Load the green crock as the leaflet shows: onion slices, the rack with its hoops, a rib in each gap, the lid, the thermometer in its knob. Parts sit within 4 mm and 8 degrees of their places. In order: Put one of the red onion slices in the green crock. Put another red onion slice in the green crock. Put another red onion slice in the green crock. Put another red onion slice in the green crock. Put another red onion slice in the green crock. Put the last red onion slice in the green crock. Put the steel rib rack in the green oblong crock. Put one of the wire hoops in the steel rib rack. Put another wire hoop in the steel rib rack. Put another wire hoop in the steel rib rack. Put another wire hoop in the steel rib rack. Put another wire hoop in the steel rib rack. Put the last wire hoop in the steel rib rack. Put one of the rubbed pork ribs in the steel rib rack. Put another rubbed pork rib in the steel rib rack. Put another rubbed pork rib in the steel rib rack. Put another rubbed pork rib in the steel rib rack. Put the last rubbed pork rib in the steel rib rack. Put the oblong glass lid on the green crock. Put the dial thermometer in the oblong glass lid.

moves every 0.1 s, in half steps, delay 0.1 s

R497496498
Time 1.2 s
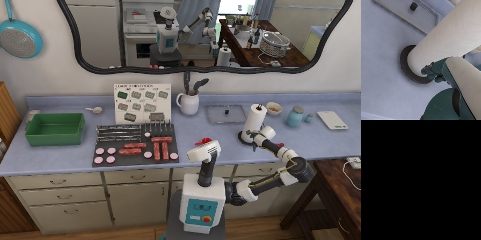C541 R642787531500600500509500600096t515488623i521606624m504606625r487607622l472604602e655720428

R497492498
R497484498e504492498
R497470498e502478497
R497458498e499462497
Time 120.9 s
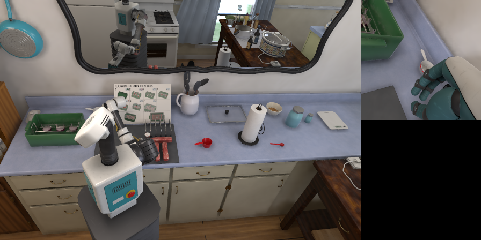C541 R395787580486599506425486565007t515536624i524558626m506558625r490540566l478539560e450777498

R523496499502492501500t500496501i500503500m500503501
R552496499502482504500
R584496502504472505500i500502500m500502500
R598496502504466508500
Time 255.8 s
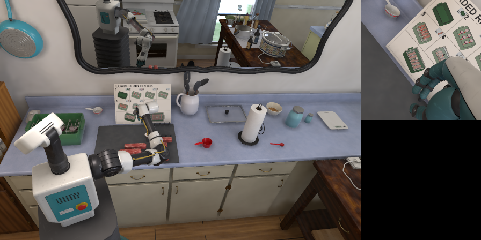C541 R458784569492600502451494587013t515533624i524561625m506561625r490540566l478539560e491760473

B501501464
B500500473
B500500484
hold
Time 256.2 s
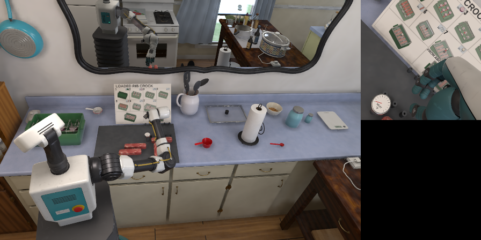C541 R477784561492600503461494592013t515533624i524561625m506561625r490540566l478539560e499760461

hold
hold
hold
hold
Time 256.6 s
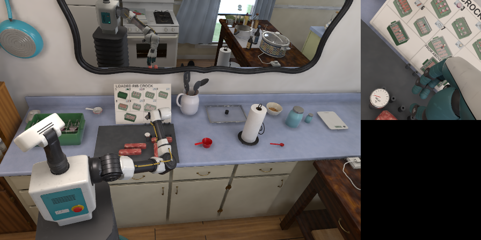C541 R478784560492600503462494592013t515533624i524561625m506561625r490540566l478539560e499760460

R521498498498506503500t500496500i500504500m500503500
R548502497495514507500t500486500i500514500m500514500
R578508496493524510500
R593514496491528513500i500509500
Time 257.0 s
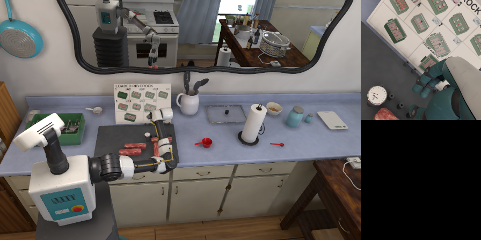C541 R482785560490599502466495594023t515528625i524566625m506566625r490540566l478539560e501758459

R595534496491528513500
R583552496492526512500
R559576495493520507500t500499500
R534586497495512504500
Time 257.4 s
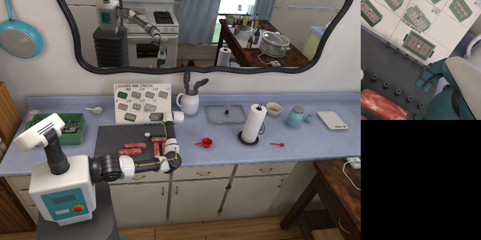C541 R500792560482598499484498599041t515519624i524575625m506575625r490540566l478539560e505753457

R512578496
R502560497
R499530497
R497508498
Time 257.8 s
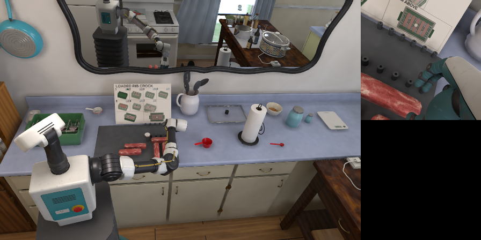C541 R505807560479598497489500599042t515518624i524575625m506575625r490540566l478539560e501759458

hold
R497496498
hold
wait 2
R497512498502500501500
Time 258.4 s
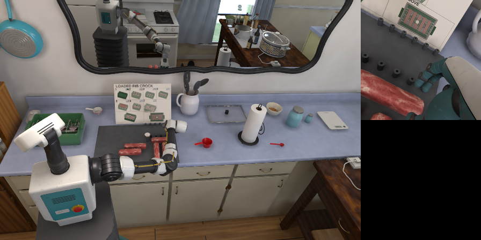C541 R505809560480598498489500599042t515518624i524575625m506575625r490540566l478539560e500760458

R495528497502498501500
R495538497
R495534497
R497520498
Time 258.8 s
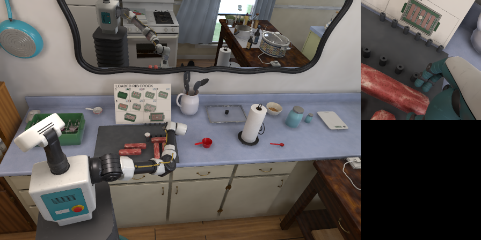C541 R505815560479598498488500599042t515518624i524575625m506575625r490540566l478539560e499762459

hold
hold
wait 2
Rt500506500i500494500m500495500
Rt500512500i500488500m500488500
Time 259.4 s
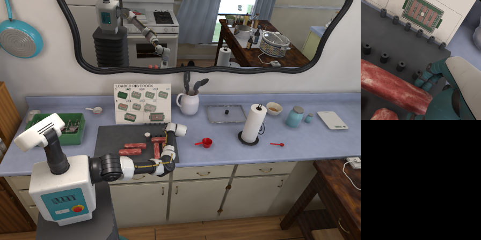C541 R504817560479598498488499599041t515519624i524575625m506575625r490540566l478539560e497764459

Rt500512500i500488500m500488500
Rt500501500i500499500m500498500
Rt501515496i499494498m499496498r500501499l501501498
Rt503530490i498488496m499490495r500500497
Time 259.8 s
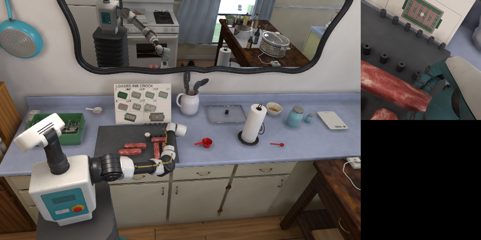C541 R504817560479598498488499599032t515522625i524569626m507569626r490540566l478539560e497764459

R497494498t504538485i497482494m499484493l501500497
R497480498t504535486r500500497l501500497
R498462499t505536485i498479493m499481492r500500497
R499440497r500500497l500500498
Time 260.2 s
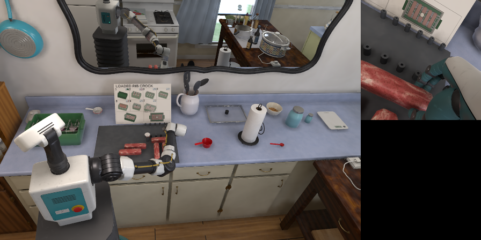C541 R504814560479598498488500599028t514526624i524569626m506568625r490540562l479539556e499763459

R498426496r500500497l500500498
R498404496
R493388495500498500500m500482493r500501497l500501498
R477380494501492498500
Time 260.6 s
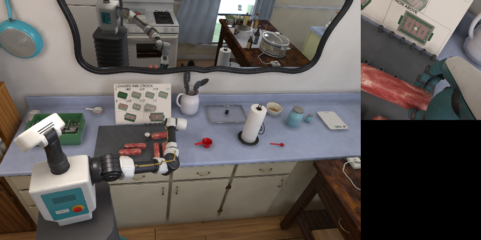C541 R504800560480598498488499599028t515525624i525569626m505568625r491540559l479540554e503757457

R455390491502486497500
R424414487503478492500r499501499l500501498
R399438484502470489500
R383460483504464488500
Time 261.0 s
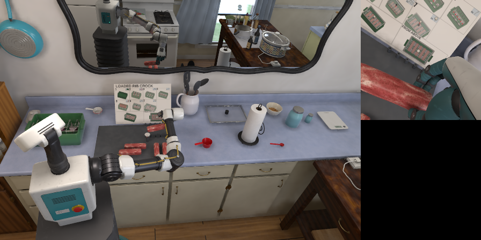C541 R492780557485599497474499597028t515525624i525569626m506568625r490541557l478541551e508749457

R380470483506462487500r500502499
R379474482506460487500
R383476483505462489500
R404480485504470491500
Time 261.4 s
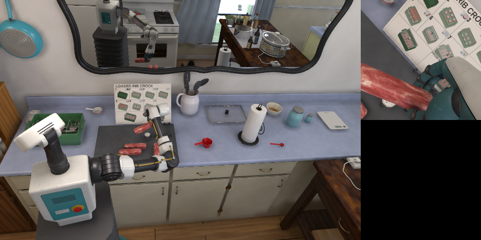C541 R472776555494600499453498588028t515525624i525569626m506568625r490543556l478541551e502756460

R428484489503478492500
R460488492501486496500
R483492496
R498496496
